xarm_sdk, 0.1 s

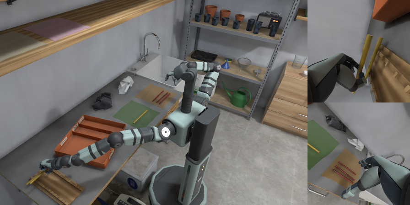R 361 -220 1105, 1 1 -100, 100 0 1, 81, tips 13 -10 103, 18 89 104, 3 90 105, -11 90 102. L 438 828 921, 19 54 -82, -92 -19 -33, 3, tips 15 -27 90, 15 -47 92, 6 -37 55, -8 -35 49. Base. Camera -506 944 2039, 52 -58 -62, -73 -68 3
right.set_servo_cartesian([361.4, -220.1, 1104.7, 179.7, -0.5, 90.0])
right.set_gripper_position(850)
right.move_thumb(12.5, -10.3, 103.3)
right.move_index(17.7, 89.0, 104.3)
right.move_middle(3.3, 89.6, 105.3)
right.move_ring(-10.5, 89.9, 102.2)
left.set_servo_cartesian([438.4, 827.6, 920.9, -158.1, 27.4, -68.1])
left.set_gripper_position(31)
left.move_thumb(14.6, -26.5, 90.1)
left.move_index(15.4, -47.4, 91.9)
left.move_middle(5.8, -36.7, 55.1)
left.move_ring(-8.1, -35.0, 48.6)
base.move(0.0, 0.0, 0.0)

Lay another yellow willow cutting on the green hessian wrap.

right.set_servo_cartesian([361.3, -220.4, 1104.7, 179.7, -0.5, 90.0])
left.set_servo_cartesian([445.2, 812.7, 946.5, -158.1, 27.4, -68.1])
left.set_gripper_position(4)
left.move_thumb(15.4, -30.7, 88.6)
left.move_index(16.4, -44.1, 89.8)
left.move_middle(5.7, -36.7, 55.8)
left.move_ring(-8.1, -35.1, 48.5)
